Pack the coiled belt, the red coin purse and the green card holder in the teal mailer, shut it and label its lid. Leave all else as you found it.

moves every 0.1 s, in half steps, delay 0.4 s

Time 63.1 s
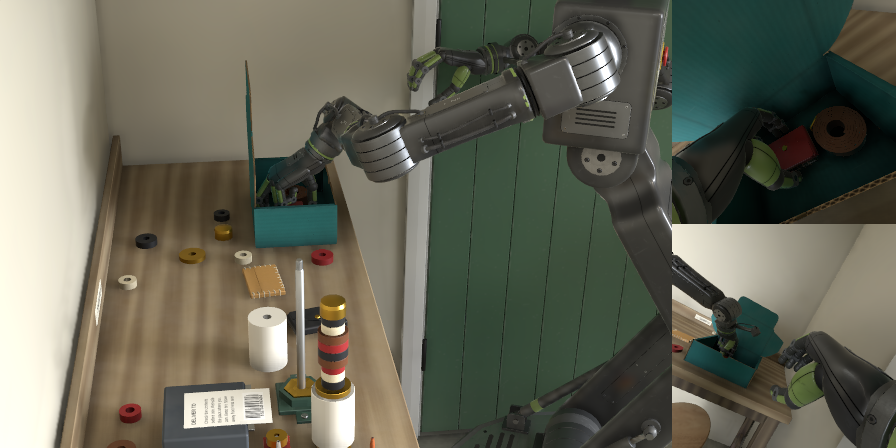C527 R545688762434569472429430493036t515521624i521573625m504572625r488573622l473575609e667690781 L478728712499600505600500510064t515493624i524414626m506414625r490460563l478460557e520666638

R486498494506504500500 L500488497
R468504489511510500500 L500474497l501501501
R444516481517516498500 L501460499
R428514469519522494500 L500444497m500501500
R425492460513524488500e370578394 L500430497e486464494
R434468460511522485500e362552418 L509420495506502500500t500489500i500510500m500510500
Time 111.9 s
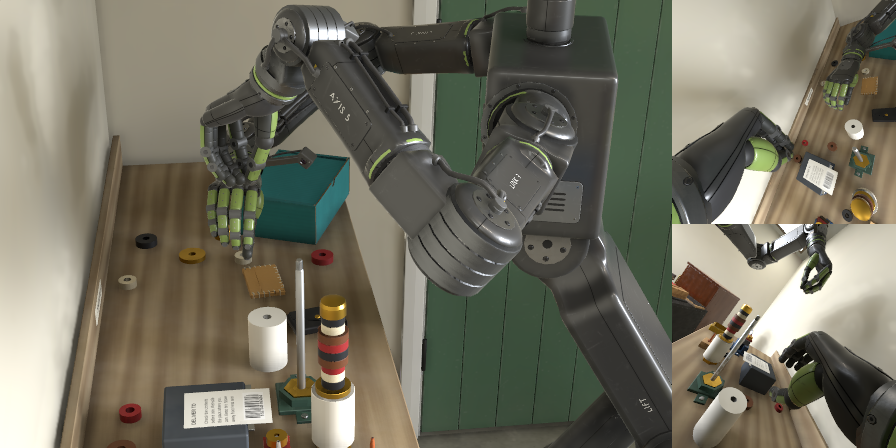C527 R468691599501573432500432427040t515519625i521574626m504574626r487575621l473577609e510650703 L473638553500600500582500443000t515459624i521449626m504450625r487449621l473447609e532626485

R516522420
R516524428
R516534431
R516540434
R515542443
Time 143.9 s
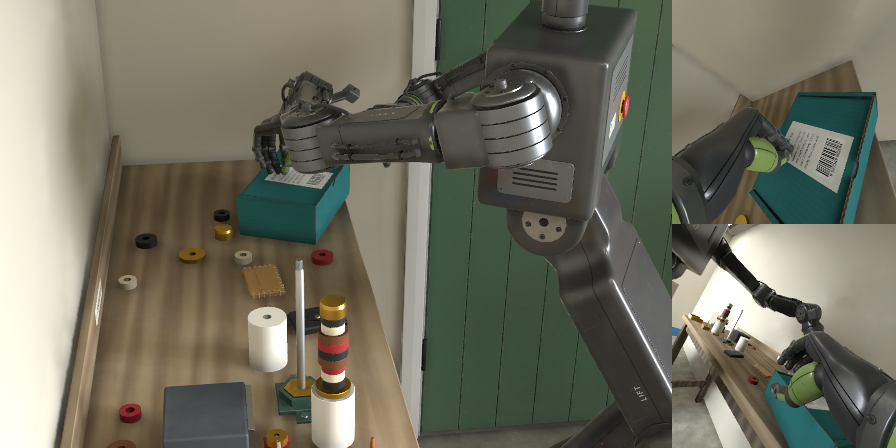C527 R523704721470562427458423452030t515524624i521569625m504569625r488570622l472572609e605653756 L472709722495600507555508417000t513457623i520452625m504450625r487449621l473447609e494654621

L502492496t502499499i501499500
L502484496m500501500
L500482497i501499500
hold
Lt501498499
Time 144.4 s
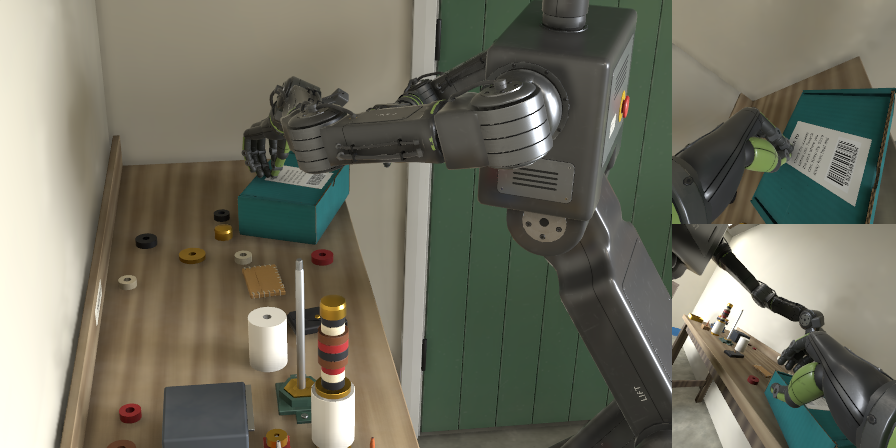C527 R523704721470562427458423452030t515524624i521569625m504569625r488570622l472572609e605653756 L471711722495600507555509417000t513458624i521451625m503449625r487449621l473447609e495655622

hold
R502496496t500494500i500506500m500506500r500506500l500506500 L502496496t501499500i500497501
R509490486t500490500i500510500m500511500r500510500l500510500 L503484489t501506501i501489503m500493501r500493501l498494501
R518484475 L507470478501500501500t501519501i501477502m500485501r500485501l498485502
R532474457 L510450464503500503500t501527501i501470501m500474501r500473501l499476501e469478460
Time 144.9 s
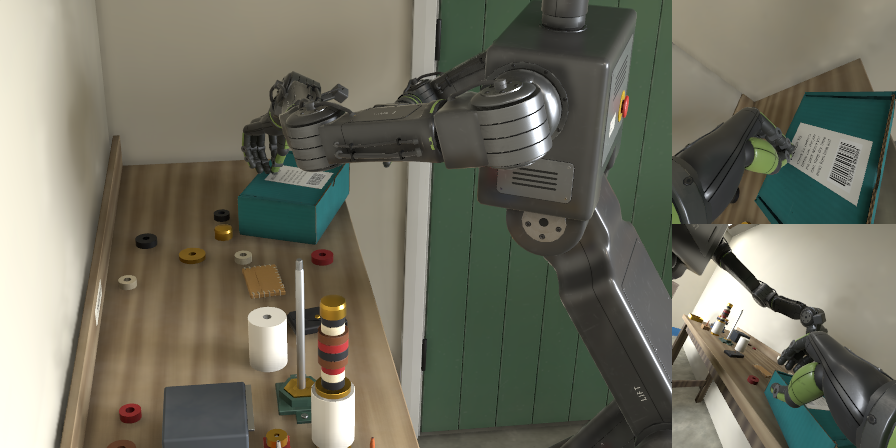C527 R523704721470562427458423452030t515524624i521569625m504569625r488570622l472572609e605653756 L471709722495600507555509417000t513459623i522452625m504450625r487449621l473447609e495654622

R541466444r500502500 L513434450506500503500t500523500i500477499m500481499r500481500e461472446
R538468449 L515424440506500503500t500513500i499486498m500485499l501489499e462470437
R527476464 L517424433506500503500i499496499m500493499r500494499l501493498e465468432
R514490482 L517430433506500503500t501501500i499499499
R503496494 L517436436507500505500
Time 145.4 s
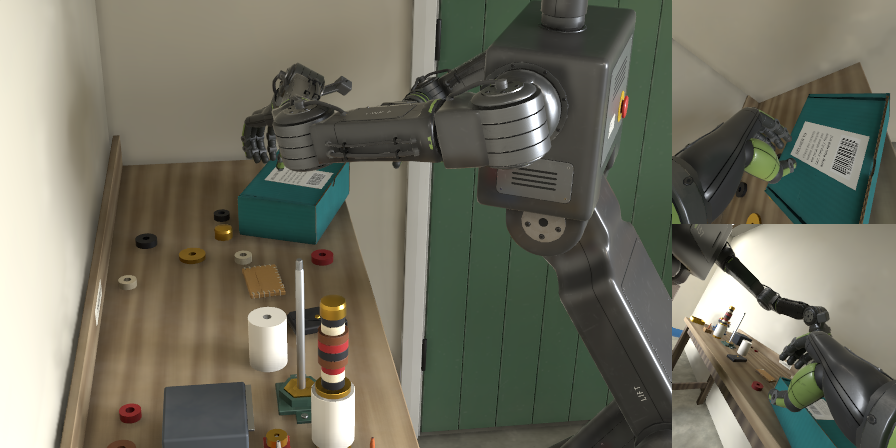C527 R530698712470562427458423452050t515515624i521579625m504580625r488579622l472581609e612648756 L473698714493599510554512417045t514484624i523422627m504426626r487425623l471424611e488650613

L515450440506500503500
L515460445504500502500t501499500i499501500
L510472458504500502500
L507482472
L505492485
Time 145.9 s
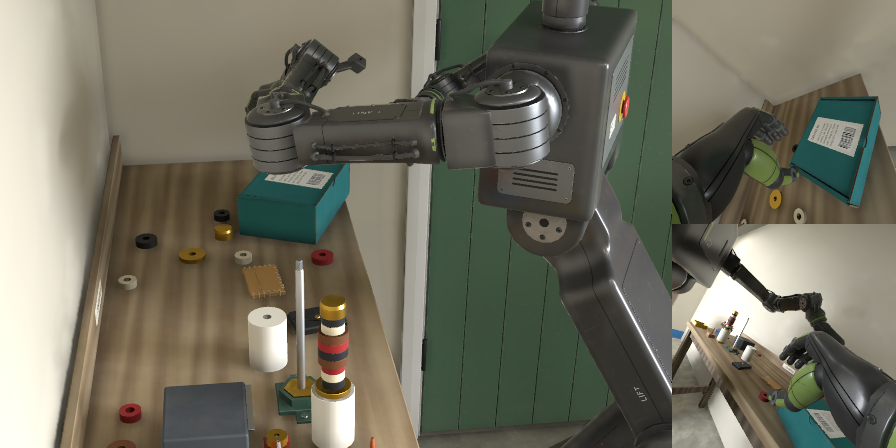C527 R532697709470562427458423452050t515514624i521579625m504580625r488580622l472581609e616645756 L477683699489598516554519418051t515487624i522420626m504421625r487420622l472418609e480644595

L503496494
hold
hold
hold
hold
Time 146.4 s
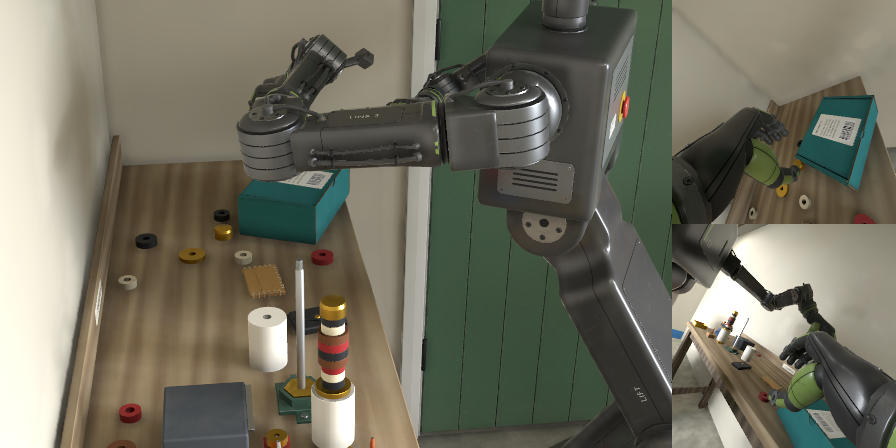C527 R532697709470562427458423452050t515514624i521579625m504580625r488580622l472581609e615645756 L478679693489598517554521418050t515486624i521421626m504421625r487420622l472418609e479643589

hold
L499498499
hold
hold
hold
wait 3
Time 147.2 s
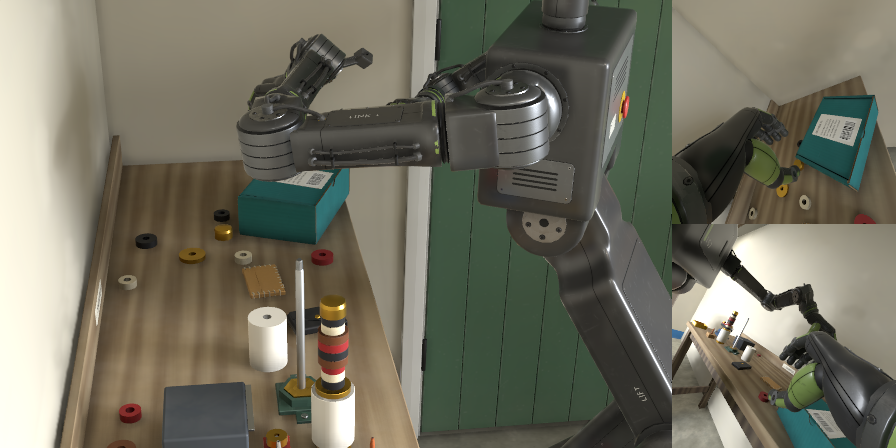C527 R532697709470562427458423452050t515514624i521579625m504580625r488580622l472581609e615645756 L478679693489598517554521418050t515486624i521421626m504421625r487420622l472418609e479643589

hold
hold
hold
hold
hold
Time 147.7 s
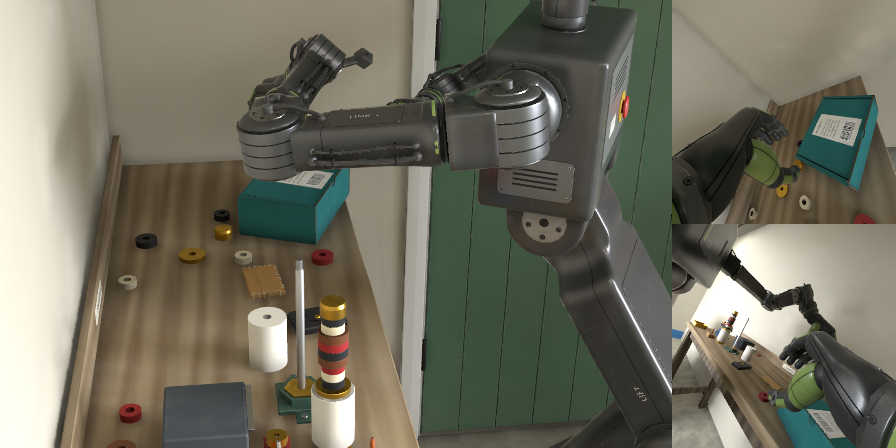C527 R532697709470562427458423452050t515514624i521579625m504580625r488580622l472581609e615645756 L478679693489598517554521418050t515486624i521421626m504421625r487420622l472418609e479643589

hold
hold
hold
hold
hold
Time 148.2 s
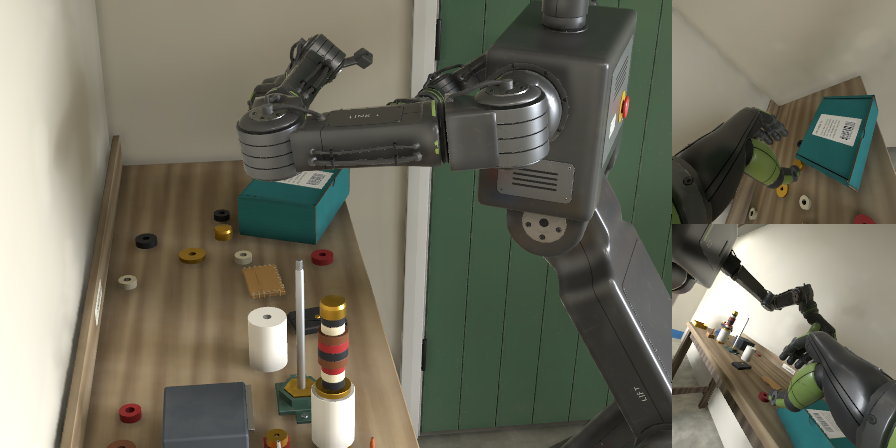C527 R532697709470562427458423452050t515514624i521579625m504580625r488580622l472581609e615645756 L478679693489598517554521418050t515486624i521421626m504421625r487420622l472418609e479643589

done
